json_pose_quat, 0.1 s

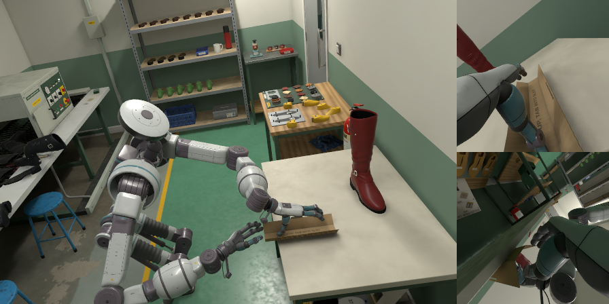R 639 -298 825, 95 5 30, 1 98 -19, 60, tips 23 20 153, 30 99 155, 6 102 154. L 833 -295 825, 29 1 -96, -95 -7 -30, 119, tips 22 44 130, 30 -160 131, 6 -160 131. Base. Camera 730 -1506 1954, -11 86 -49, 99 4 -16
{"right": {"position": [0.639, -0.298, 0.825], "rotation": [0.804, -0.074, 0.587, -0.058], "gripper": 0.060, "thumb": [0.023, 0.020, 0.153], "index": [0.030, 0.099, 0.155], "middle": [0.006, 0.102, 0.154]}, "left": {"position": [0.833, -0.295, 0.825], "rotation": [0.106, -0.724, 0.674, -0.105], "gripper": 0.119, "thumb": [0.022, 0.044, 0.130], "index": [0.030, -0.160, 0.131], "middle": [0.006, -0.160, 0.131]}, "base": [0.000, 0.000, 0.000]}

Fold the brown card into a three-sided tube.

{"right": {"position": [0.639, -0.290, 0.823], "rotation": [0.780, -0.118, 0.606, -0.101], "gripper": 0.048, "thumb": [0.021, 0.029, 0.153], "index": [0.030, 0.098, 0.155], "middle": [0.006, 0.092, 0.154]}, "left": {"position": [0.836, -0.294, 0.817], "rotation": [0.124, -0.722, 0.671, -0.118], "thumb": [0.022, 0.041, 0.131], "middle": [0.006, -0.160, 0.132]}}
